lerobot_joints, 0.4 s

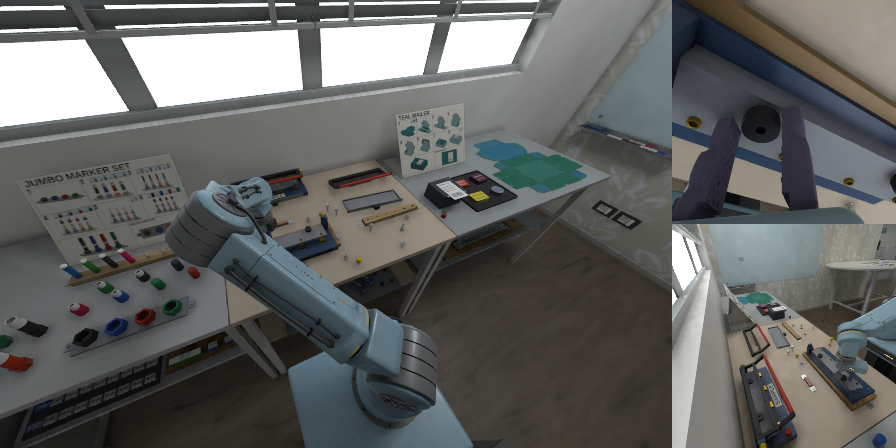R joints -48 54 -51 94 30 67 97, 590 166 64, 0 0 -100, 70 -71 0, 32. Torso joints 530. Head -23 46. Camera 14 153 669, 64 -28 -72, -40 -92 0
{"j1.pos": -48.0, "j2.pos": 54.0, "j3.pos": -51.2, "j4.pos": 93.6, "j5.pos": 30.5, "j6.pos": 67.2, "j7.pos": 97.4, "grip.pos": 45, "t1.pos": 530.4, "pan.pos": -23.4, "tilt.pos": 45.8}

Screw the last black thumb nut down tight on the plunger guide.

{"j1.pos": -41.0, "j2.pos": 49.0, "j3.pos": -36.4, "j4.pos": 91.7, "j5.pos": 18.8, "j6.pos": 59.9, "j7.pos": 59.0, "grip.pos": 45, "t1.pos": 530.4, "pan.pos": -23.4, "tilt.pos": 45.9}
